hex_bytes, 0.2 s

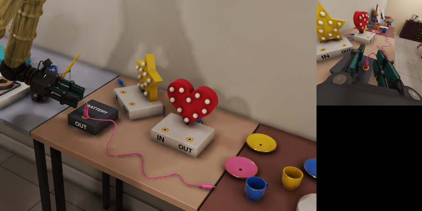R -241 698 1187, 93 30 -22, -27 16 -95, 34. Camera 819, 3 52 86, 100 -5 0

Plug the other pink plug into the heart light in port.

8BE7F07EC6FD735932B24
